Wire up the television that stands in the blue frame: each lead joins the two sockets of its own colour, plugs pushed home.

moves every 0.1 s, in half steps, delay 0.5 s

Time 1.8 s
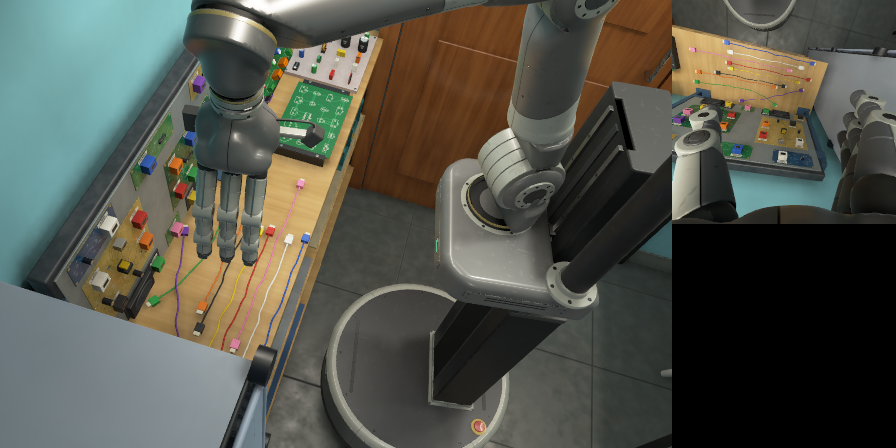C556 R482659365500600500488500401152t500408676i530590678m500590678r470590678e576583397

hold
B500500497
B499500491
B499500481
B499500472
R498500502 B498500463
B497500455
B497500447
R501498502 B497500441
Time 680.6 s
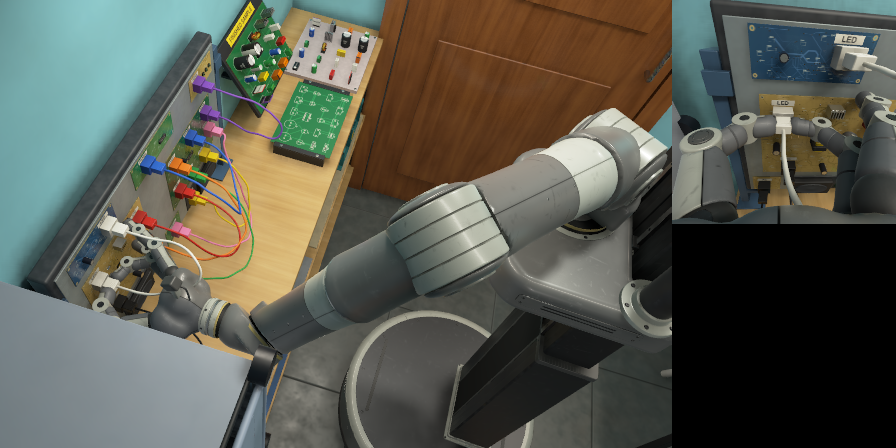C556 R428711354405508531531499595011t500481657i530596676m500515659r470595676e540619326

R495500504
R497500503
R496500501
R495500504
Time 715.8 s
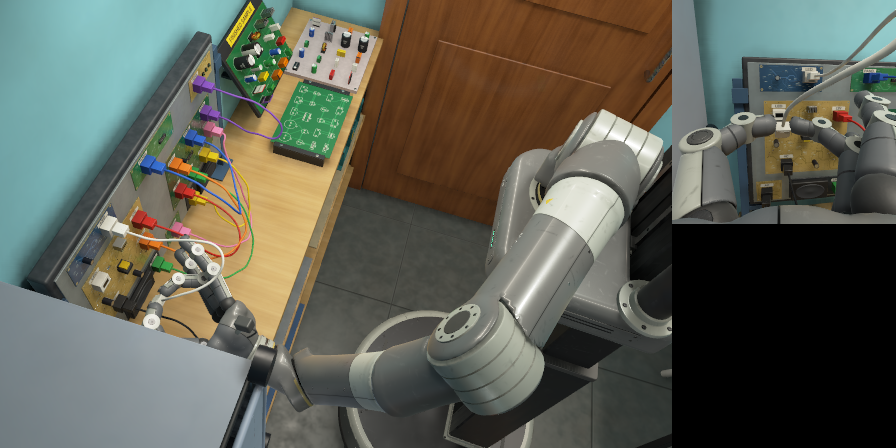C556 R448707348413466535536504593013t500479658i530594676m500516660r470599675e556644304

R492494501504500505500
hold
hold
hold
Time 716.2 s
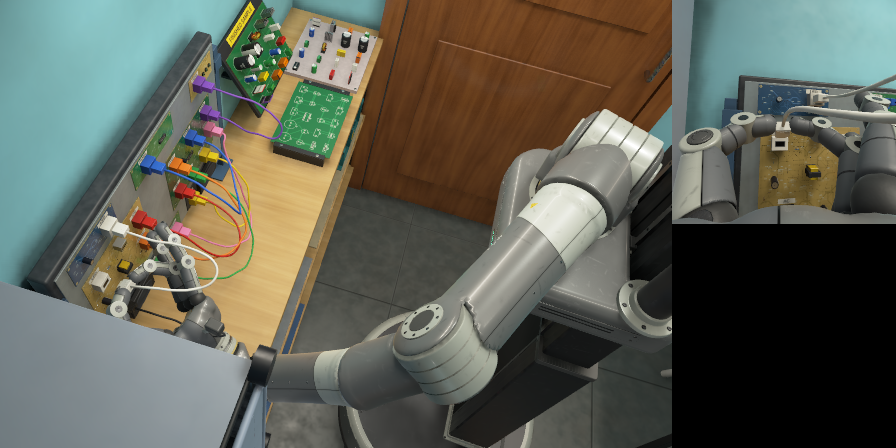C556 R437702351423447535541501591013t500479658i530594676m500516660r470599675e549659311

R503506501
R503510501
R491506503
R477498506
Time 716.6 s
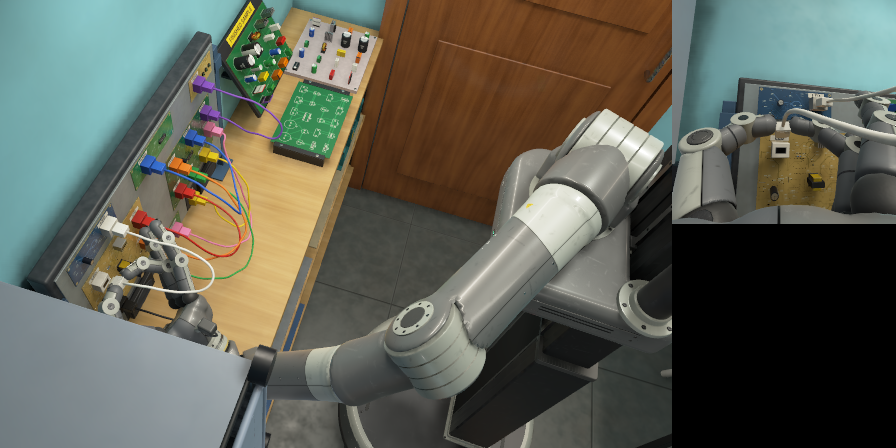C556 R435701351425444534542500591013t500479658i530594676m500516660r470599675e548663314

R473498508
R475502507
R485506506
R496510501
R504512500
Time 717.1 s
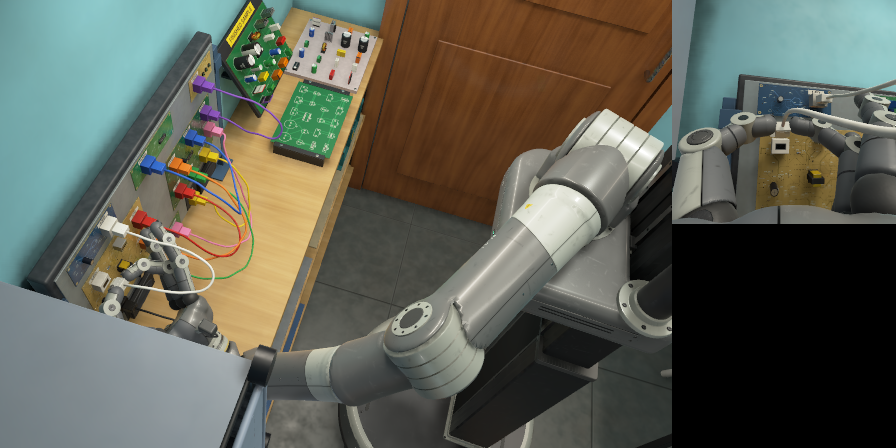C556 R435702351425444534541500591013t500479658i530594676m500516660r470599675e547664315

R506510500500498500500
R504510500500496500500
R503510501499496498500
R503512501499496498500e496500506
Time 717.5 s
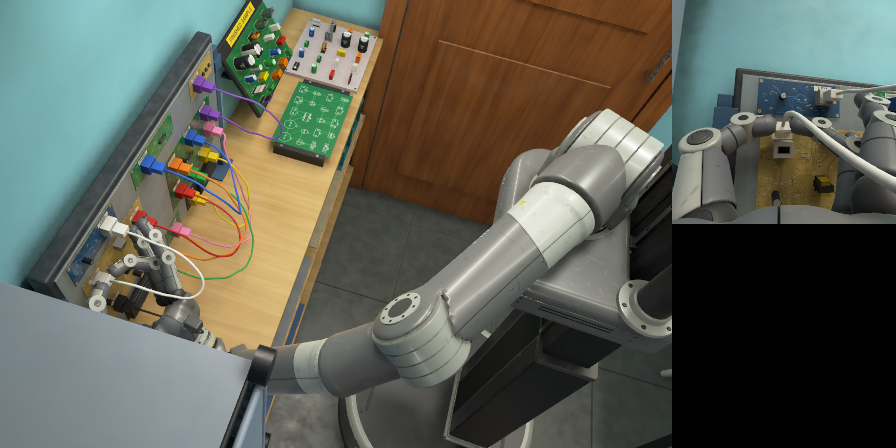C556 R429702353425444534542500591013t500479658i530594676m500516660r470599675e544666318

R503512501e490500512
Re491500510
R500502500
R506496498
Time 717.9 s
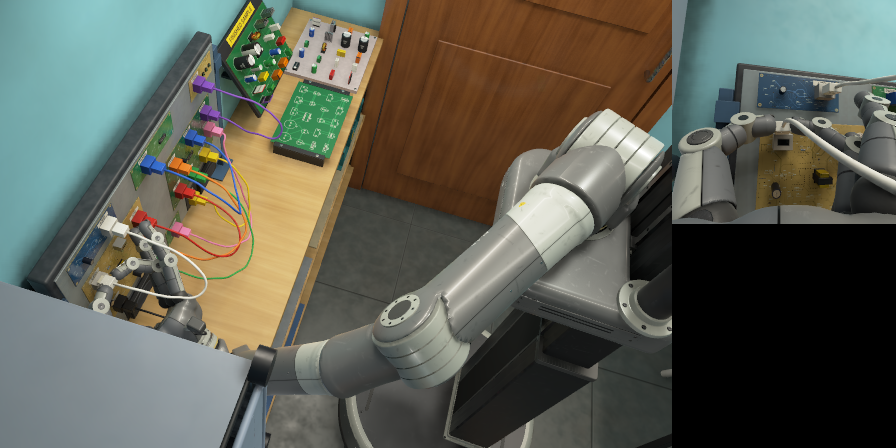C556 R430705353424444533540500592013t500479658i530594676m500516660r470599675e545668318

R511494496
hold
hold
R501500502
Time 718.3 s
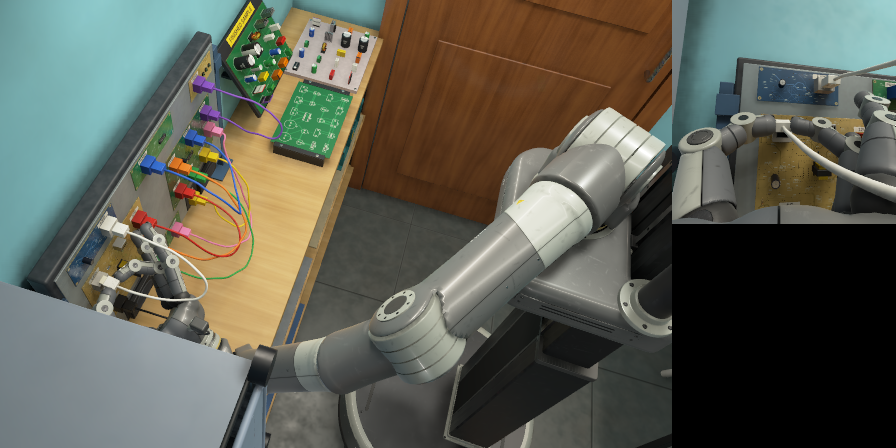C556 R431707353423444532539500592013t500479658i530594676m500516660r470599675e543668320

hold
Rt500507497i500503499m500489495r500502499
R504504500500498500500t500513493i500506497m500479488r500504497
R509510501t500520488m500469479r500503498
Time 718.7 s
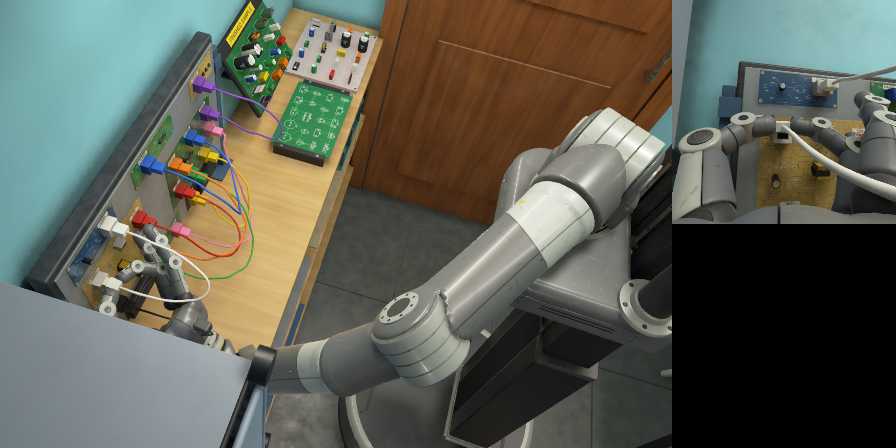C556 R432706352423444532538500592013t500479658i530594676m500516660r470599675e544666318

R509516501499498498500t500521487i500501499m500468477r500500499
R506518500t500521487i500498501r500496502
R503512501i500496502r500495502
Rt500521487m500468477r500495502
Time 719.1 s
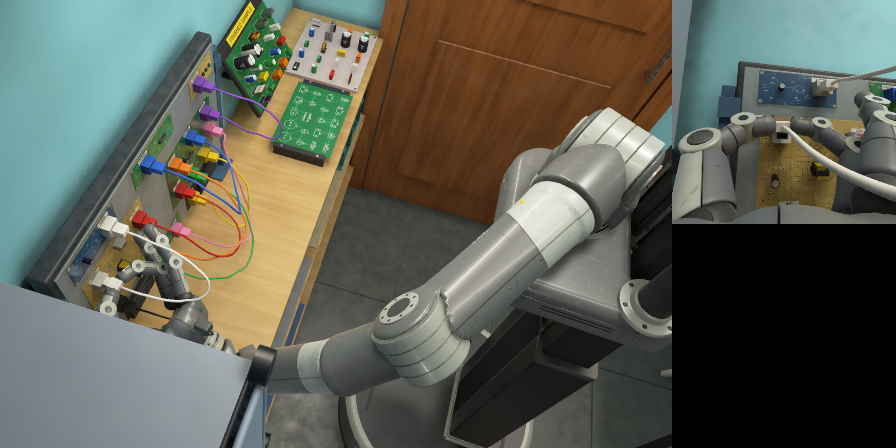C556 R432706352423444532539500592013t500480658i530595676m500516660r470599675e544666318

hold
hold
R494498502495496493500
R491496503494494489500
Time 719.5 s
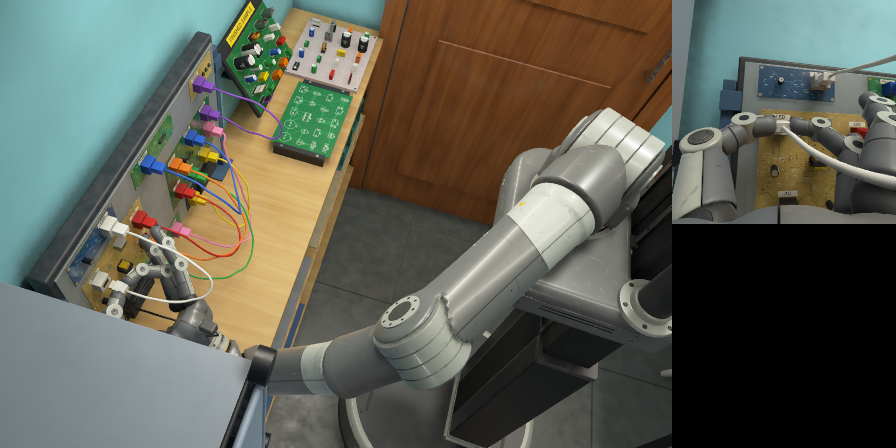C556 R434710352422445531537500593011t500480657i530598674m500515659r470600674e545668318

R492496503495498493500
R493500505497500497500
R494500502499500498500
R498498501
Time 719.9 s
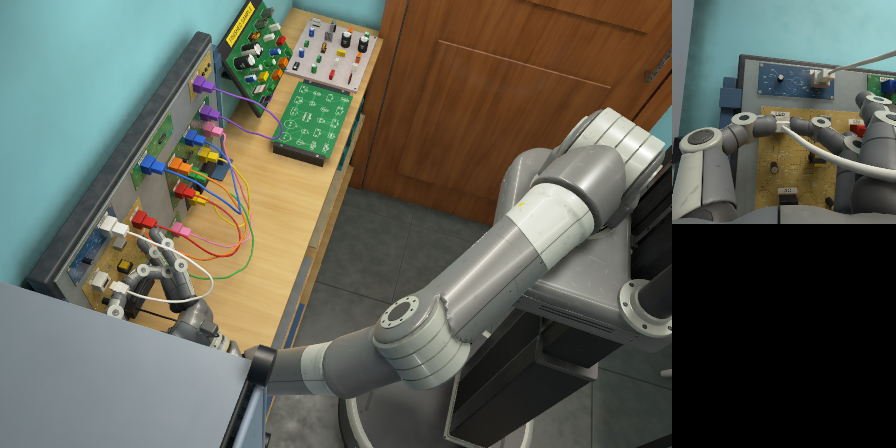C556 R434710352422446531537500593011t500480657i530596676m500515659r470595676e545669318

hold
hold
R494500502
R491500503
